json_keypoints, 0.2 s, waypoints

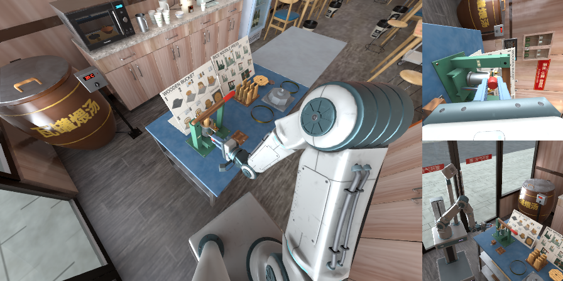R 173 489 967, -13 96 -26, -2 25 97, 20. Base. Head 56 59. Camera -38 207 1533, 29 43 -85, 83 -56 0
{"arm": {"points": [188.3, 373.6, 997.8, 173.7, 483.5, 947.6, 172.7, 493.8, 986.7]}, "base": [0.0, 0.0, 0.000], "head": [0.973, 1.024]}

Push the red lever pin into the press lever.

{"arm": {"points": [190.1, 383.7, 985.9, 166.4, 499.9, 964.9, 166.3, 501.7, 985.2]}}
